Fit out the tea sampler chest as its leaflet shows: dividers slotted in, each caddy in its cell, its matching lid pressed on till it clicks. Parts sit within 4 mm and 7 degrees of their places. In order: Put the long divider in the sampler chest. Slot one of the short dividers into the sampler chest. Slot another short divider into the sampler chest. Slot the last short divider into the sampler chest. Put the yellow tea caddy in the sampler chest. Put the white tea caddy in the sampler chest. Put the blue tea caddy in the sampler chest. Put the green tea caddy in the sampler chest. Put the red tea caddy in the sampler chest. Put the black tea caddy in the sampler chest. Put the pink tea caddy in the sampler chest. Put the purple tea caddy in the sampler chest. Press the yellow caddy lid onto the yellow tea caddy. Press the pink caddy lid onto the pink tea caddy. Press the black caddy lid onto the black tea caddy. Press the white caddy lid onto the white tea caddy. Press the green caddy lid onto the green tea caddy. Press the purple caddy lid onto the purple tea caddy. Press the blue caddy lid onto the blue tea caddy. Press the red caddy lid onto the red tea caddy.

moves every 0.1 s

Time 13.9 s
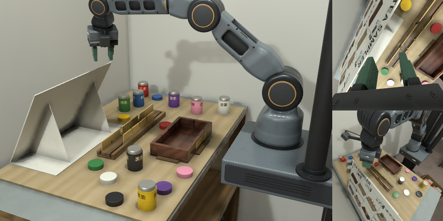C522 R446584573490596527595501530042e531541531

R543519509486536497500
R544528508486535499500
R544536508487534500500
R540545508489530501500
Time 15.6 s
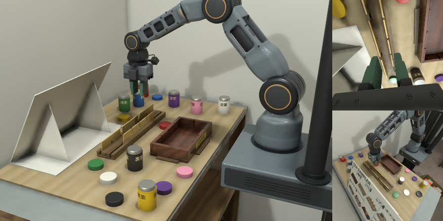C522 R477620579501600501590500457026e543537538

R500526500e499522501
R500522500e500521500
R500521500e501521500
R500521500e501521500
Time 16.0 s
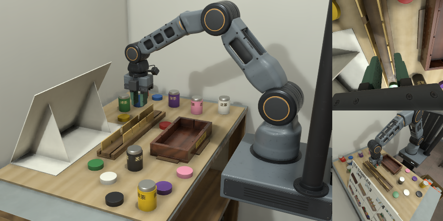C522 R477631579501600501590500457026e543546538

R500521500e500521500
R500520500e501520500
R500519500e501520500
R500515500e502519499
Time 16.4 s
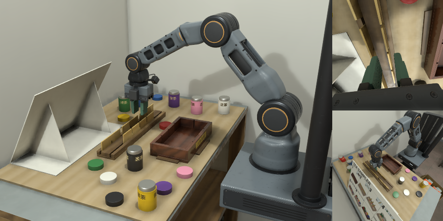C522 R477640579501600501590500457026e543555538

R500508500e502513499
hold
hold
hold
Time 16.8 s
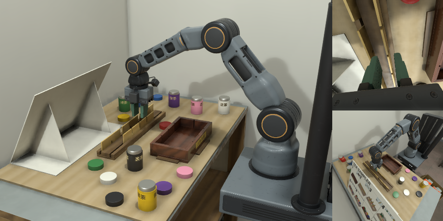C522 R477642579501600501590500457026e543558538

hold
R499510499
R499519498
R499524498
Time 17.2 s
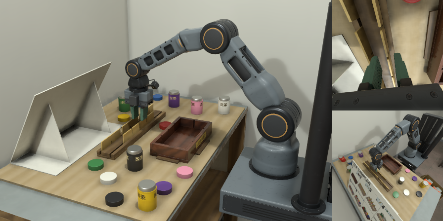C522 R477646579501600501590500457026e542559539

R499522499500500500491
R500518500
R500513500
R500506500
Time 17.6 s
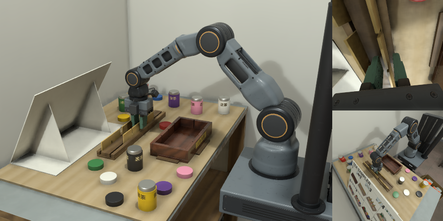C522 R477653579501600501590500457018e540562540

R500502500
hold
R500500500500500500483
R500500500
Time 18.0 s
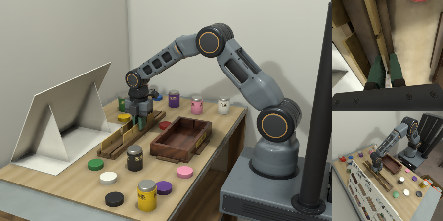C522 R477654579501600501590500457009e539562540

hold
hold
hold
hold
R500489500
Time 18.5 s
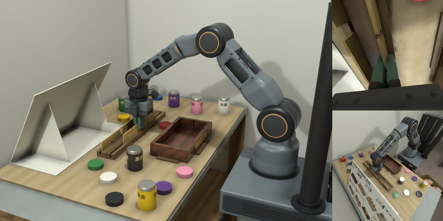C522 R477654579501600501590500457004e539562540

R503477499
R518472492501500500500
R535476484
R549481478501500500500
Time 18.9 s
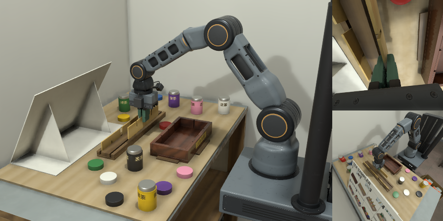C522 R483644575500600502590501457004e547554536

R556485476501500499500
R559488474501500499500
R557490474501500499500
R550494478501500499500
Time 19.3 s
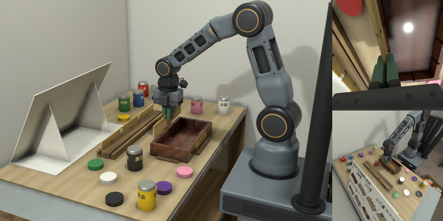C522 R507639565500600504590501457004e567543525

R541497482
R523499490
R509499496500500499500
hold
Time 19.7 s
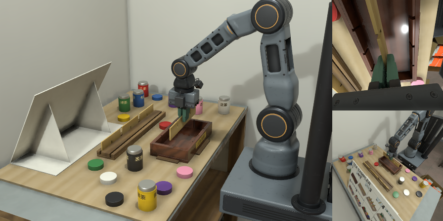C522 R518638560501600505590501457004e576540519

hold
R499505500500500499500
R499511501
R499512501
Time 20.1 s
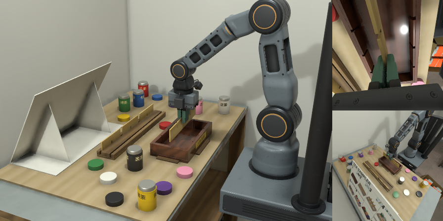C522 R517640560503600505590500457004e574540520

R500509500
R500507500
R500506500
R499504499
